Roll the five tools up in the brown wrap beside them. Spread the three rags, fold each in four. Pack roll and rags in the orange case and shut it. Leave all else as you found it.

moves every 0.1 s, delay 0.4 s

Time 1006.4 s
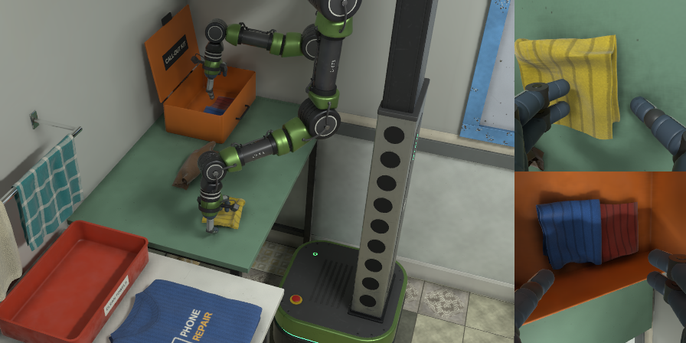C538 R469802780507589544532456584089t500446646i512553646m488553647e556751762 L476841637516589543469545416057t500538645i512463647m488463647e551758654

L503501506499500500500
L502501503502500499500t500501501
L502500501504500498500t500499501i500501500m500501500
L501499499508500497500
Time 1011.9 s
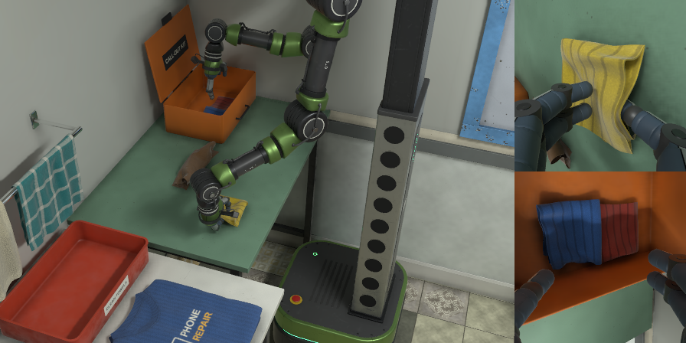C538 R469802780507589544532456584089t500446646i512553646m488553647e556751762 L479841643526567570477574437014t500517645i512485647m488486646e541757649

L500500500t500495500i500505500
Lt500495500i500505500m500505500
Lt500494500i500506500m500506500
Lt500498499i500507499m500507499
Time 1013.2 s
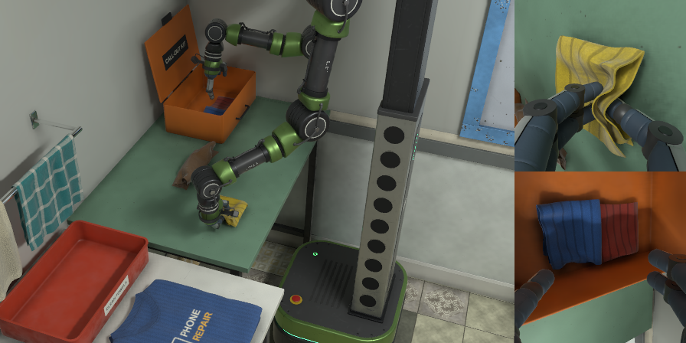C538 R469802780507589544532456584089t500446646i512553646m488553647e556751762 L478842642525571566476571434000t500508647i512494648m488494647e542757650

L502484507497500501500
L502481507497500501500
L502480508497500501500
L502479508497500501500
L502478509
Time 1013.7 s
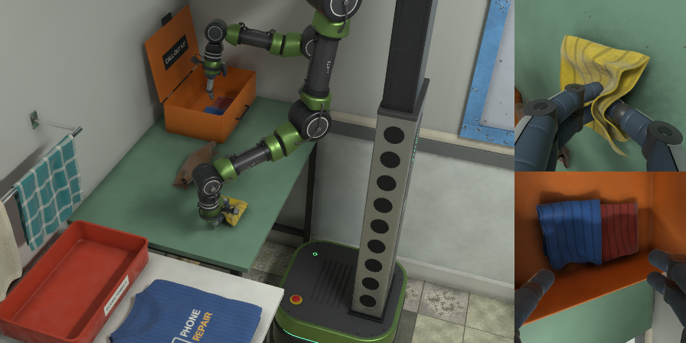C538 R468802780507589544532456584089t500446646i512553646m488553647e556751762 L479839643524572565475569432000t500508647i512494648m488494647e544757651

L502477509498500501500
L502476510498500501500
L503476510498500502500
L503476511
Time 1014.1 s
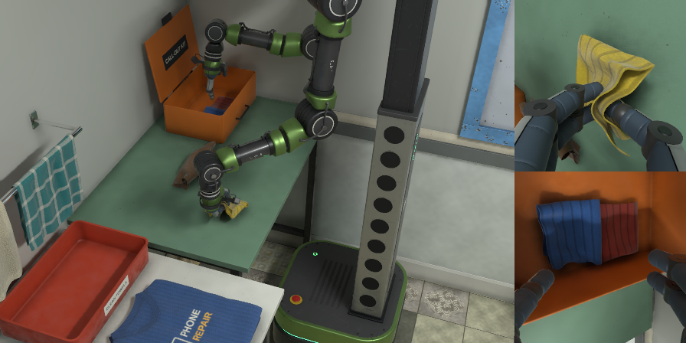C538 R469802780507589544532456584089t500446646i512553646m488553647e556751762 L479832646523575562474566429000t500508647i512494648m488494647e550758653

L503476511499500502500
L502476512499500502500
L503475513499500503500
L503475513
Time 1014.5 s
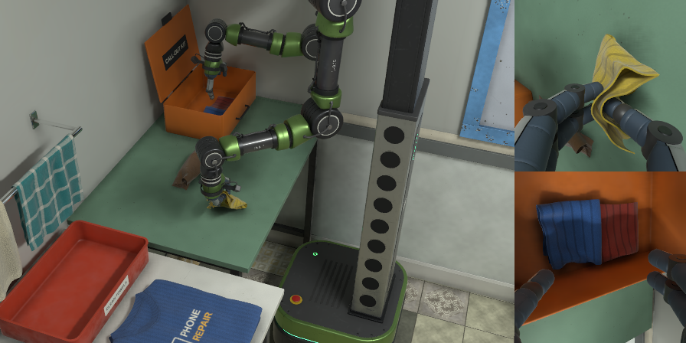C538 R468802780507589544532456584089t500446646i512553646m488553647e556751762 L479824649521577560473564428000t500508647i512494648m488495647e553758655

L503475513500500502500
L502475512501500502500
L503475512501500503500
L503476512501500503500
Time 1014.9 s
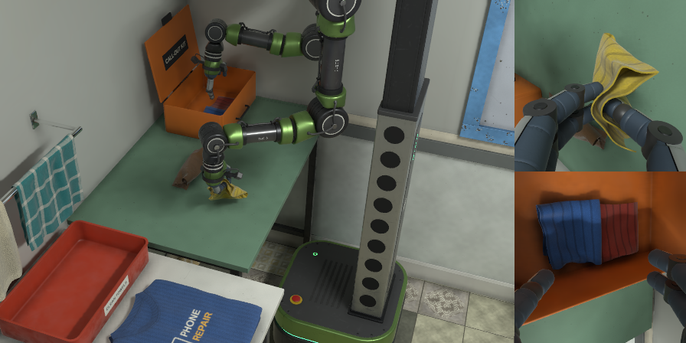C538 R469802780507589544532456584089t500446646i512553646m488553647e556751762 L480816653519578559472562427000t500508647i512494648m488495647e557758656

L502476513501499503500
L502477513502499502500
L502477513502498503500
L502478512502498503500
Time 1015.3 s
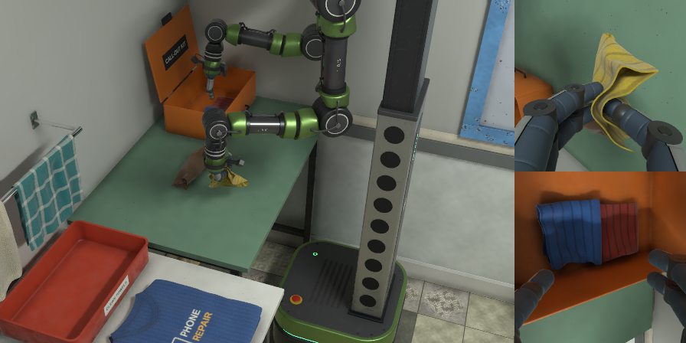C538 R469802780507589544532456584089t500446646i512553646m488553647e556751762 L481807658517579559470561427000t500508647i512494648m488495647e560758657

L502478512501498503500
L502479512502498503500
L502480511502497503500
L502482511502497503500
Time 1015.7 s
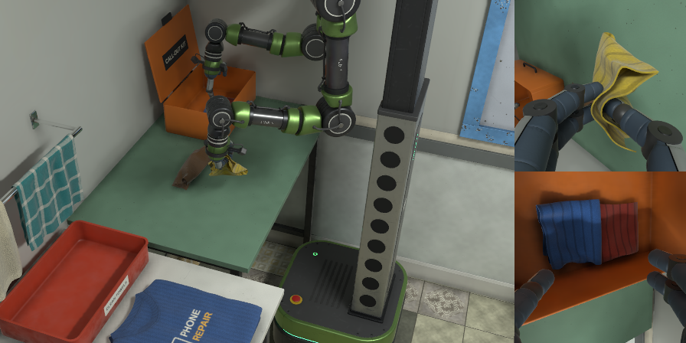C538 R469802780507589544532456584089t500446646i512553646m488553647e556751762 L481798663512578561469561427000t500508647i512494648m488495647e564757657

L502483511502497503500
L502484510
L502485508501498502500
L502490505
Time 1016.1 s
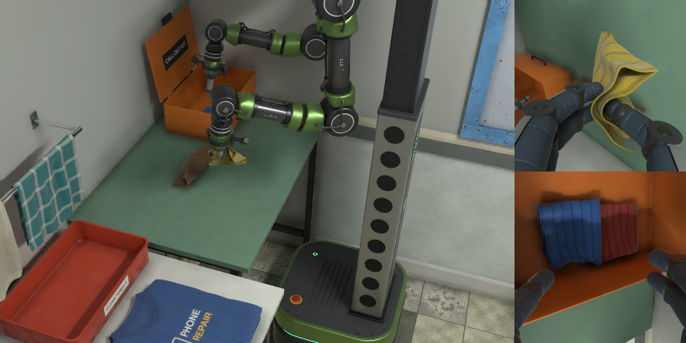C538 R469802780507589544532456584089t500446646i512553646m488553647e556751762 L481792666508578562469561428000t500508647i512494648m488495647e565757657

L502495503501499501500
hold
hold
hold
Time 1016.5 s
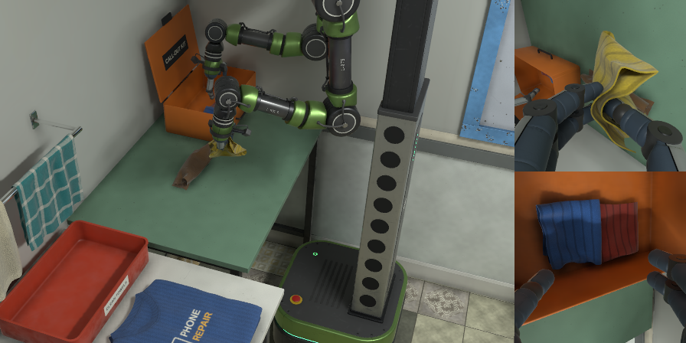C538 R469802780507589544532456584089t500446646i512553646m488553647e556751762 L481787670504577564469562428000t500508647i512494648m488495647e567757657

hold
L501500500
L501500499
hold
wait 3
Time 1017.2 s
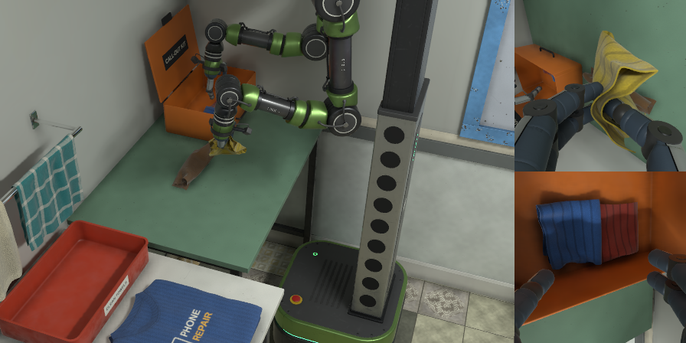C538 R469802780507589544532456584089t500446646i512553646m488553647e556751762 L481786670504576564469562428000t500508647i512494648m488495647e567757657

L502505501
L503510502500501499500
L503515503501502498500
L503517504501502497500
L503519504501502497500
L503520504501502497500
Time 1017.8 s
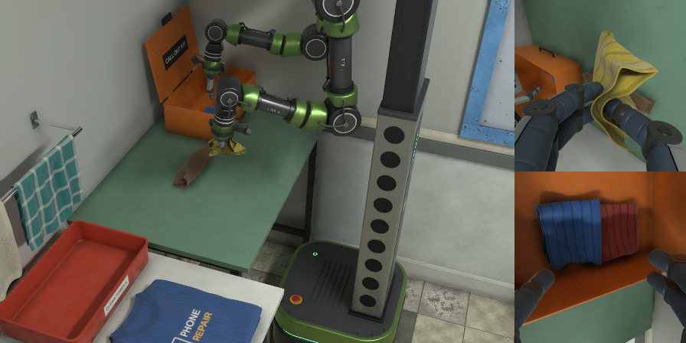C538 R469802780507589544532456584089t500446646i512553646m488553647e556751762 L481787670504576564469562428000t500508647i512494648m488495647e567757657

L503521503501502497500
L504522503502502497500
L504523503502503497500
L504524502502502497500
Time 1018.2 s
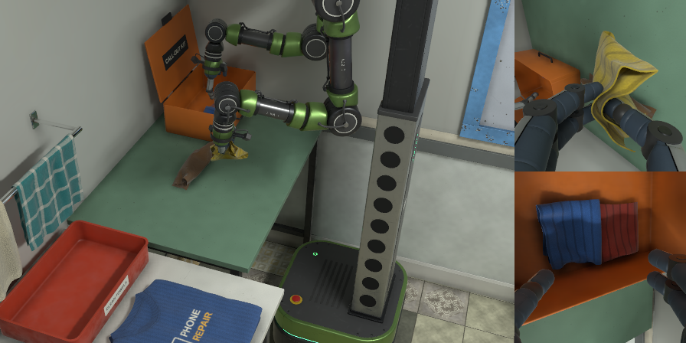C538 R469802780507589544532456584089t500446646i512553646m488553647e556751762 L482793671508576565470564429000t500508647i512494648m488495647e567757657

L503524501502502497500
L503524501503502496500
L503525500503502496500
L503525500503501496500
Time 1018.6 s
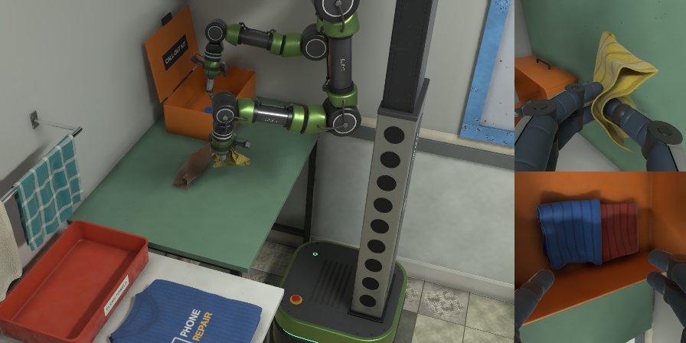C538 R469802780507589544532456584089t500446646i512553646m488553647e556751762 L483801672513574566470567432000t500508647i512494648m488495647e567757656

L503525499503501495500
L503525499503501495500
L503525499504501495500
L503525499504501495500
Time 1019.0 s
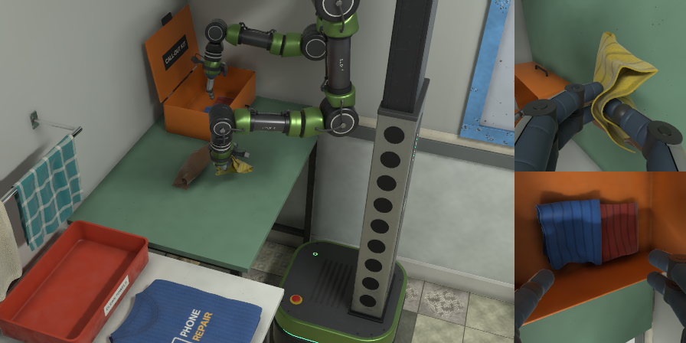C538 R469802780507589544532456584089t500446646i512553646m488553647e556751762 L484809673518571568472570435000t500508646i512494648m488494647e565757656

L503524499504501496500
L502523499504501497500
L502522498503500498500
L502520497503500498500
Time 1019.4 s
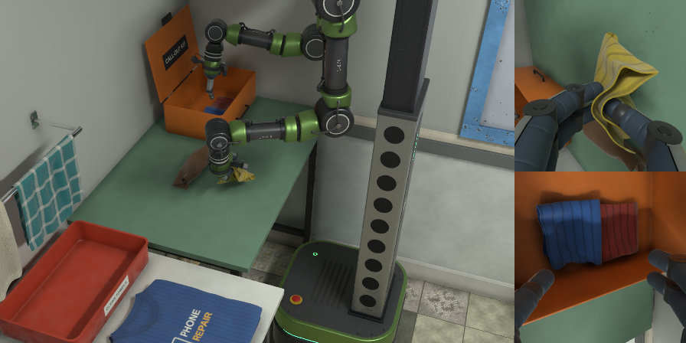C538 R469802780507589544532456584089t500446646i512553646m488553647e556751762 L485819672523566571475575438000t500508646i512494648m488494647e561758656

L501519495503500499500
L500518494503500499500
L499516493502500499500
L499514493502500499500
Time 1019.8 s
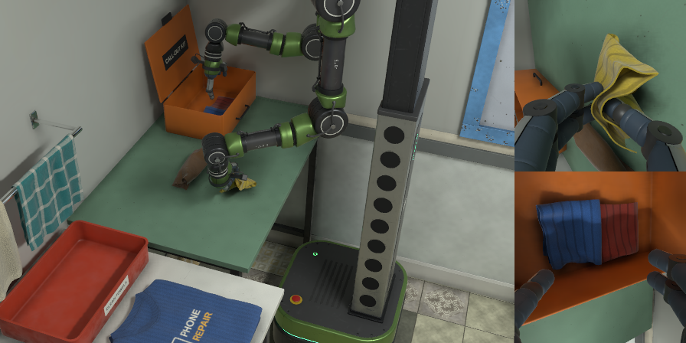C538 R468802780507589544532456584089t500446646i512553646m488553647e556751762 L486827672527562574478579442000t500508646i512494648m488494647e557758656

L500509495
hold
hold
hold
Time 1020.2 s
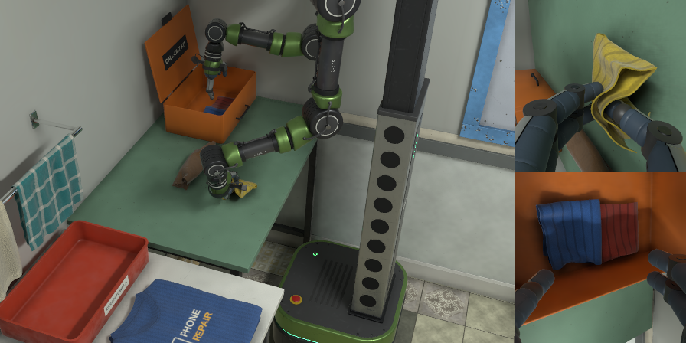C538 R469802780507589544532456584089t500446646i512553646m488553647e556751762 L485834670528558576480581445000t500508646i512494648m488494647e553758655

hold
hold
L501499501
L501498502t500481490i500515493m500514493
L502497502t500495496i500503497m500502497
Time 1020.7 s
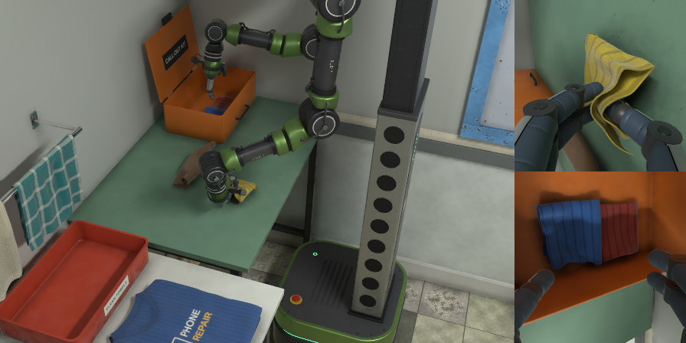C538 R469802780507589544532456584089t500446646i512553646m488553647e556751762 L485836669529557577480582446000t500507646i512494648m488494647e551758654

L502496502t500500499i500499499m500499499
L502496502t500509499i500490499m500490499
L501496502t500505500i500495500m500495500
L501497502t500511500i500489500m500489500
L501497502t500506500i500493500m500493500
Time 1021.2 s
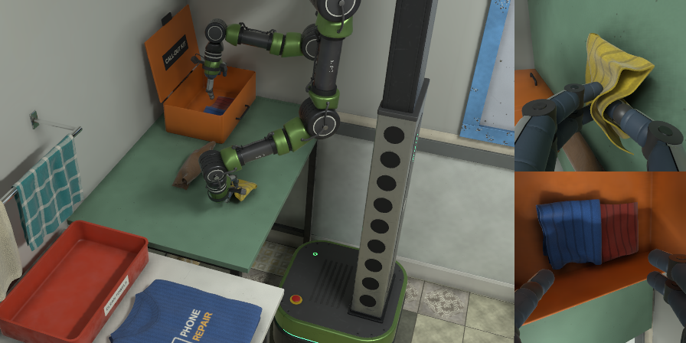C538 R468802780507589544532456584089t500446646i512553646m488553647e556751762 L485836669529557577480582446000t500508646i512493647m488493647e551758654

Li500495500m500495500
hold
hold
hold
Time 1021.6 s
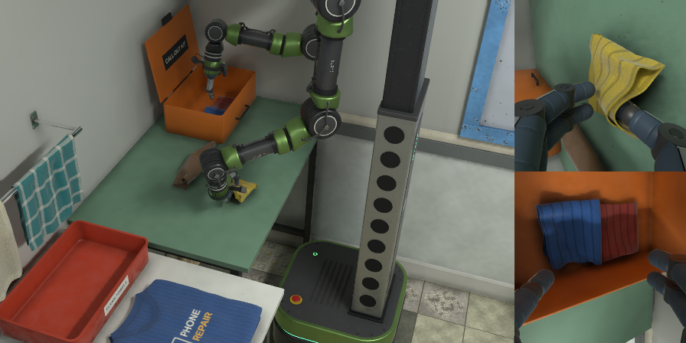C538 R469802780507589544532456584089t500446646i512553646m488553647e556751762 L485835670529557577480582446015t500517646i512485647m488485646e552758655

L501499500499500501500t500496500i500504500m500504500
L501499499498500501500t500497499i500503499m500502499
L501499499t500490497i500508498m500507498
Lt500495500i500505500m500504500
L501499499498500501500
L501499499497500501500t500498501i500503501m500502501
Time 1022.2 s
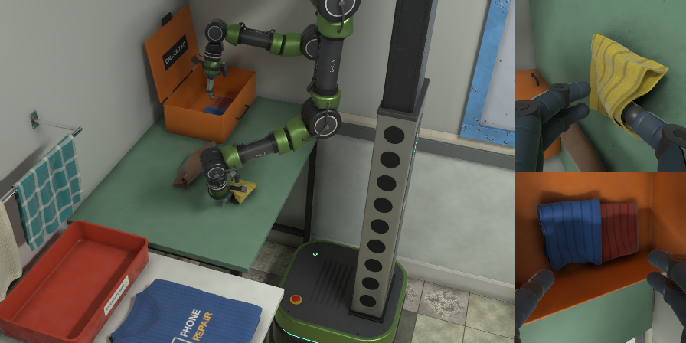C538 R469802780507589544532456584089t500446646i512553646m488553647e556751762 L485834670528558576480581446015t500517645i512484647m488484646e553758655

L500500498497500501500t500497501i500504501m500504501
L500501498t500496500i500505500
Lt500495500i500506500m500505500
Lt500495500i500506500m500506500
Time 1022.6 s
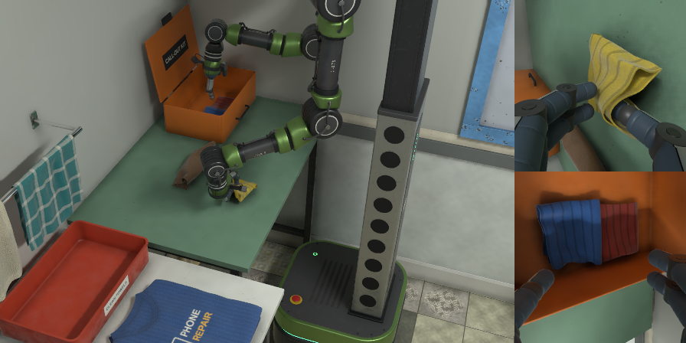C538 R469802780507589544532456584089t500446646i512553646m488553647e556751762 L485834670528560575479580444006t500512645i512489646m488488646e553758655

L501500500t500495500i500506500m500506500
Lt500494500i500507499m500506500
Lt500495498i500506497m500504498
Lt500485493i500513494m500511495
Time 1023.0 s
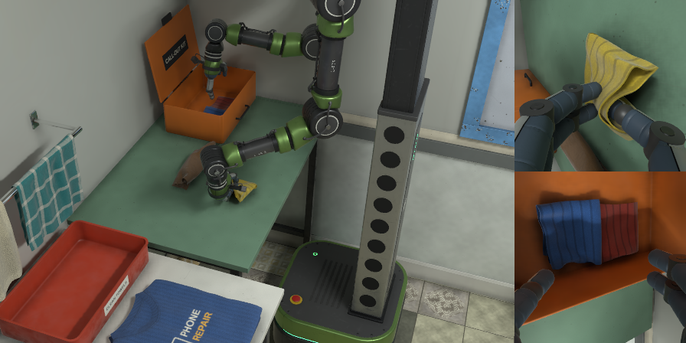C538 R469802780507589544532456584089t500446646i512553646m488553647e556751762 L485835669527561574479579442000t500508646i512493648m488492647e553758655

Lt500478487i500520490m500518491
Lt500475486i500522489m500520490
Lt500475486
hold
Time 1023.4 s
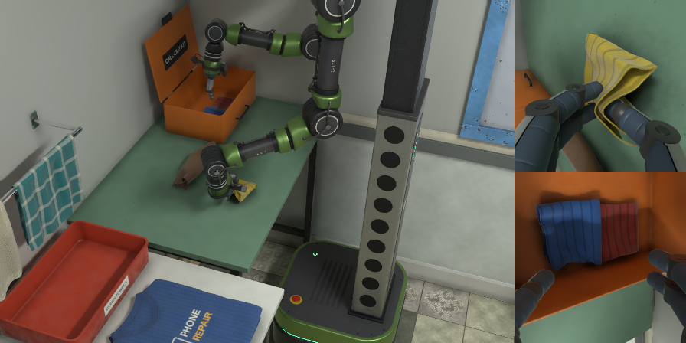C538 R469802780507589544532456584089t500446646i512553646m488553647e556751762 L485835669527561574479579442000t500508647i512494649m488494648e553758655

L502496502499500501500
L502491504497500501500
L503486506496500501500
L502483507496500502500
L502482507496500502500
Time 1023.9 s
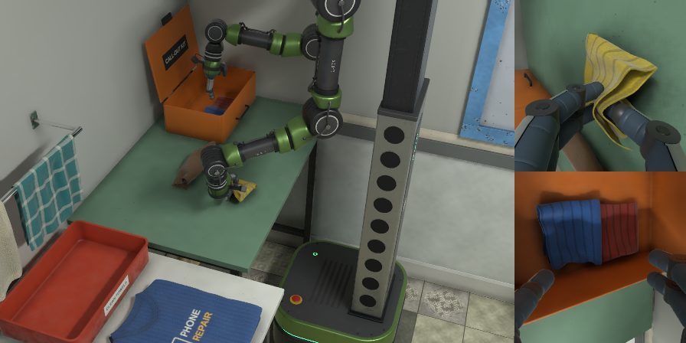C538 R469802780507589544532456584089t500446646i512553646m488553647e556751762 L485835669527561574479579442000t500507647i512495648m488495648e553758655

L502482507496500502500
L502481507496500501500
L502480508496500501500
L502479508496500502500
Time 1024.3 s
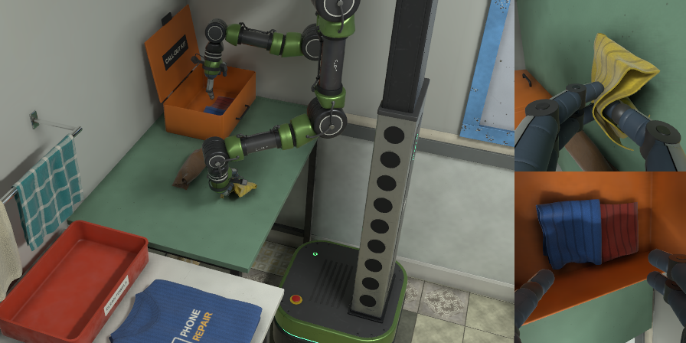C538 R469802780507589544532456584089t500446646i512553646m488553647e556751762 L485830671526565571477576439000t500507647i512495648m488495648e557758656

L502478508496500503500
L502478507497499503500
L502477507497499503500
L502477507498499504500
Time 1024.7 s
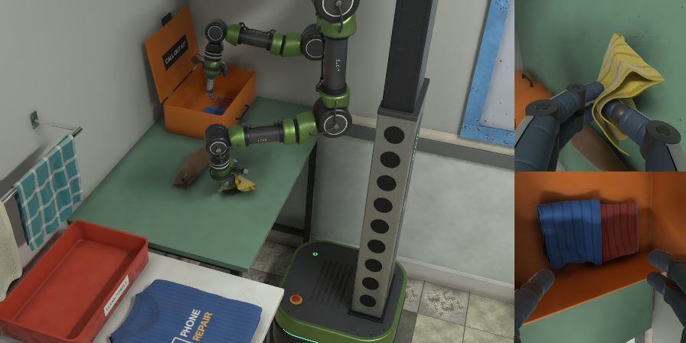C538 R469802780507589544532456584089t500446646i512553646m488553647e556751762 L486824673525570567476572435000t500507647i512495648m488495648e561758656

L502477507498499504500
L502477507498498504500
L501476507498498504500
L501476506499498504500
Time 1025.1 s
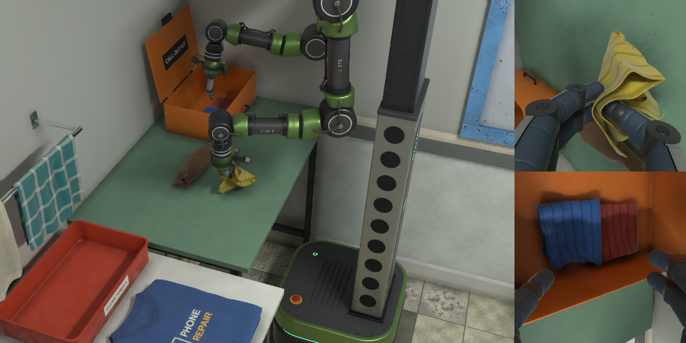C538 R469802780507589544532456584089t500446646i512553646m488553647e556751762 L486816676522573564474568431000t500507647i512495648m488495648e564757656

L502477506500498503500
L502477505500497503500
L502477505500496503500
L502478504500496503500
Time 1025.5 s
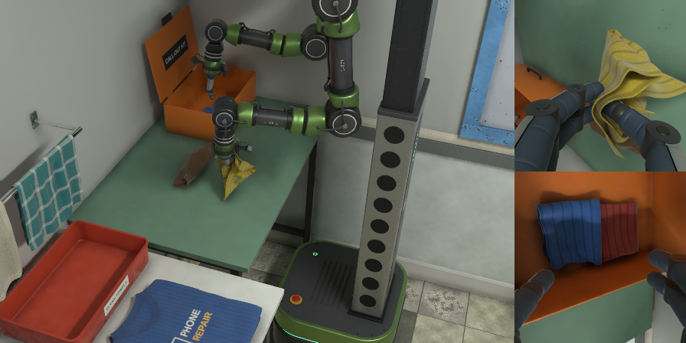C538 R469802780507589544532456584089t500446646i512553646m488553647e556751762 L486808678516576563472565429000t500507647i512495648m488495648e568757655

L501479504500496503500
L501480504501496503500
L501480504501496503500
L501481504501496503500
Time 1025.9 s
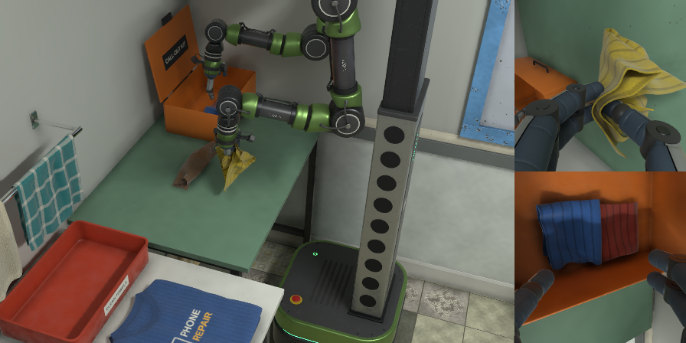C538 R469802780507589544532456584089t500446646i512553646m488553647e556751762 L486799680510577563472563427000t500507647i512495648m488495648e571756654

L502481503501496503500
L502483503501496502500
L502484503502496502500
L501489502
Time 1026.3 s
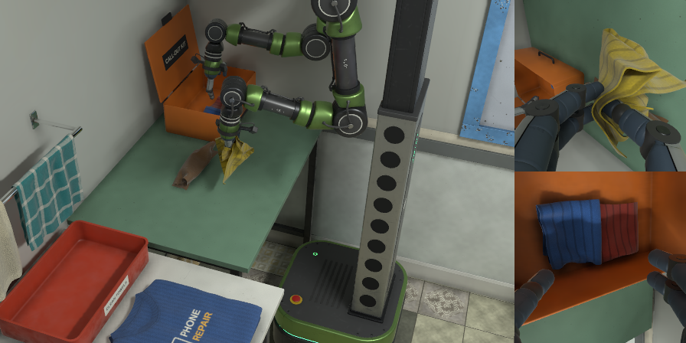C538 R469802780507589544532456584089t500446646i512553646m488553647e556751762 L486793682505577564474563427000t500507647i512495648m488495648e573756654

hold
hold
L501499500
hold
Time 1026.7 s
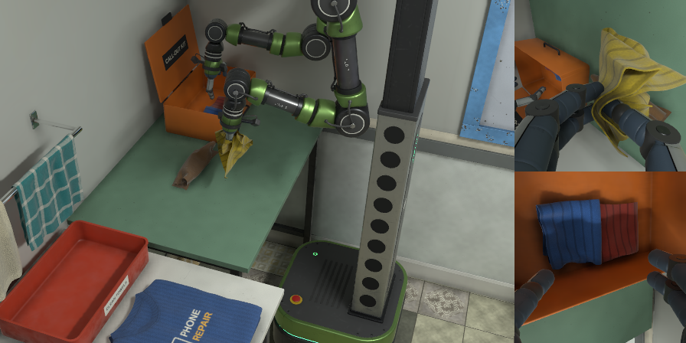C538 R469802780507589544532456584089t500446646i512553646m488553647e556751762 L486787683499576565476563426000t500507647i512495648m488495647e574756654

hold
hold
hold
hold
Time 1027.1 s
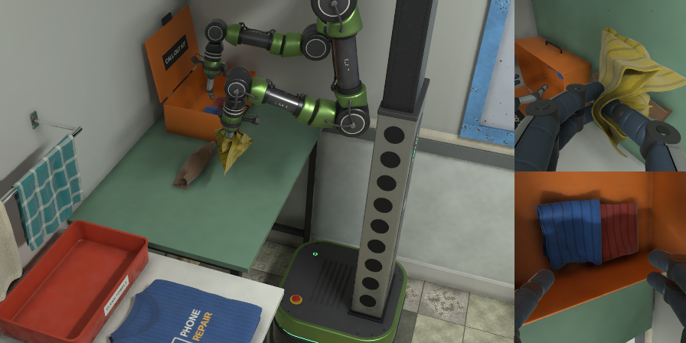C538 R469802780507589544532456584089t500446646i512553646m488553647e556751762 L486786683499576566476563427000t500507647i512495648m488495647e574756654

hold
hold
L501504501500501500500
L502509502500502499500
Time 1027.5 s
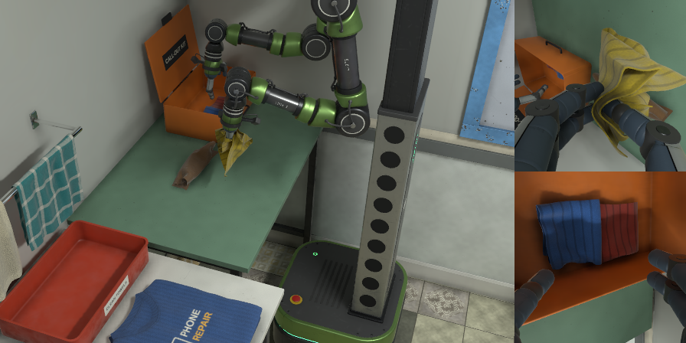C538 R469802780507589544532456584089t500446646i512553646m488553647e556751762 L486786683499576566476563427000t500507647i512495648m488495647e574756654

L502514502500504498500
L502515502500504498500
L502516502500504498500
L502517501500504497500
L502517501501505497500
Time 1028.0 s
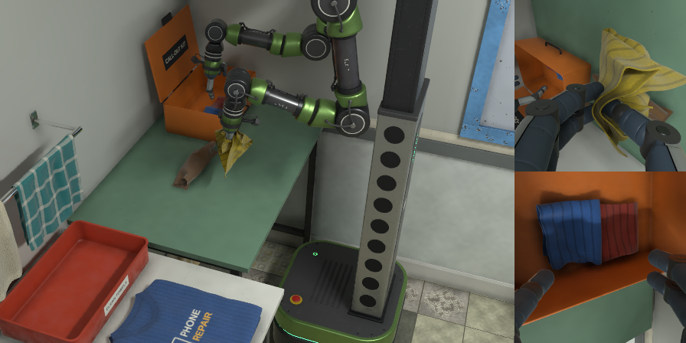C538 R469802780507589544532456584089t500446646i512553646m488553647e556751762 L486788683500576566475563427000t500507647i512495648m488495647e574756654

L501518500501504497500
L501518499501504497500
L500518497501504497500
L500518494502504497500
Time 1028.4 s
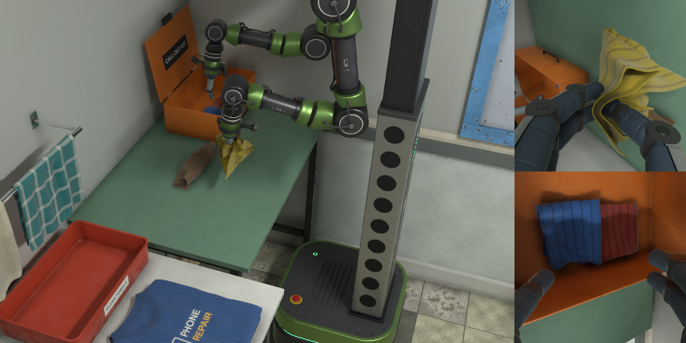C538 R469802780507589544532456584089t500446646i512553646m488553647e556751762 L487793684506575565474564428000t500507647i512495648m488495648e573756654

L499518492502504496500
L498518489502503496500
L496518487503503496500
L496518485503503497500
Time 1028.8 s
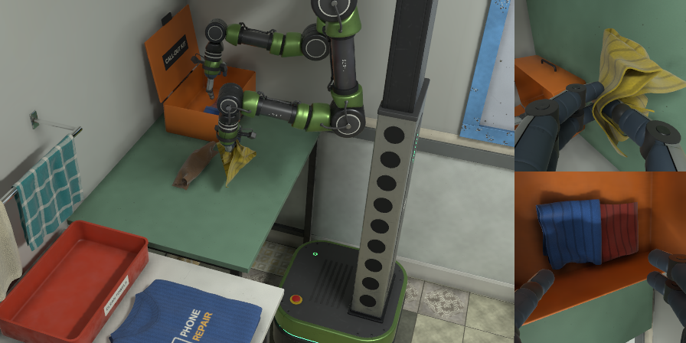C538 R469802780507589544532456584089t500446646i512553646m488553647e556751762 L487800683512574566472566431000t500507647i512495648m488495648e571756654

L496518485503502497500
L497518485503501497500
L498518485503501497500
L497517486503501497500
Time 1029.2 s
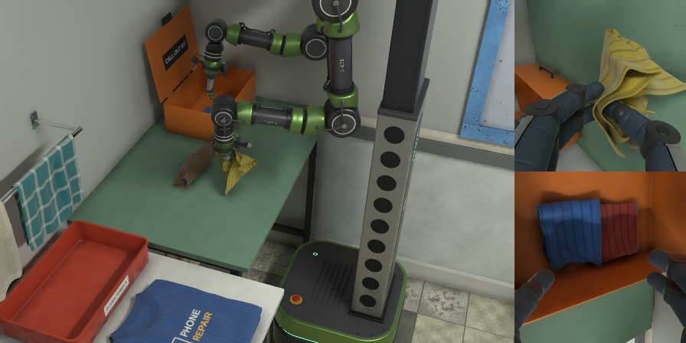C538 R469802780507589544532456584089t500446646i512553646m488553647e556751762 L486807680519571568473570434000t500507647i512495648m488495648e567757655

L498516486503500497500
L497516486502500497500
L497516485502500497500
L497515486503500498500
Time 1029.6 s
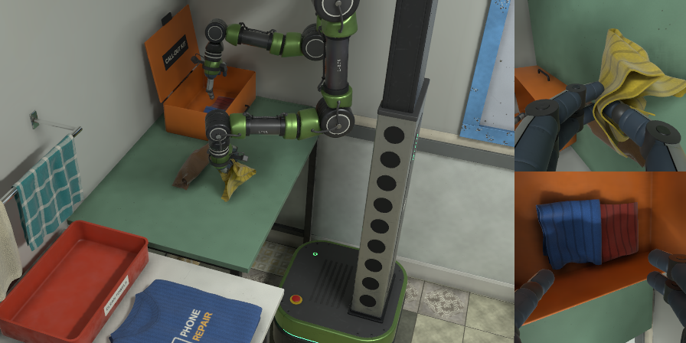C538 R469802780507589544532456584089t500446646i512553646m488553647e556751762 L484814674524567571475574438000t500507647i512495648m488495648e561758656

L497514486503500498500
L498514486503500498500
L497514486502500499500
L497513487502500499500
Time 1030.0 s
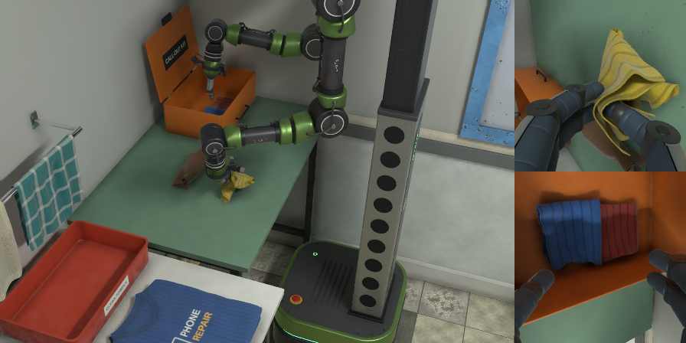C538 R469802780507589544532456584089t500446646i512553646m488553647e556751762 L483819670526564572477577440000t500507647i512495648m488495648e557758656

L497512487502500499500
L497510488502500499500
L498510488502500500500
L497509489502500500500
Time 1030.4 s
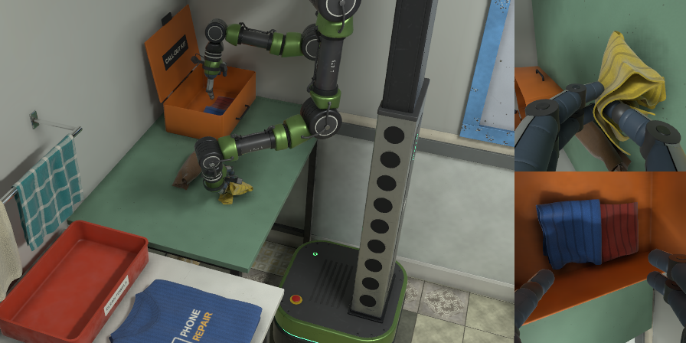C538 R469802780507589544532456584089t500446646i512553646m488553647e556751762 L482825665528560575479580444000t500507647i512495648m488495648e552758654

L498508490502500500500
L499505493
hold
hold
